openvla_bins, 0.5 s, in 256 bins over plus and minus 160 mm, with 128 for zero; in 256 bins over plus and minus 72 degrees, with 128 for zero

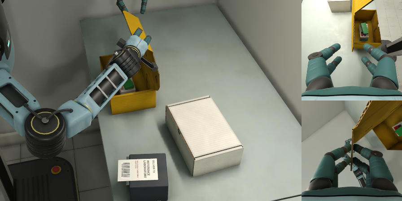R -37 -197 1297, 16 -45 88, -56 69 45, 0, tips 18 -6 131, 19 9 130, -19 7 129, -19 -8 130. L -64 -348 1537, 18 98 -2, -97 17 -18, 52, tips 19 34 131, 19 -34 131, -19 -34 131, -19 34 131. Base. Camera 1003, -1 -73 -68

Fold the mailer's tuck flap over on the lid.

125 143 141 140 163 90 0 128 128 128 128 128 128 128 128 128 128 129 127 128 128 128 128 128 128 119 128 128 128 128 128 128 128 128 128 128 128 128 128 128 128
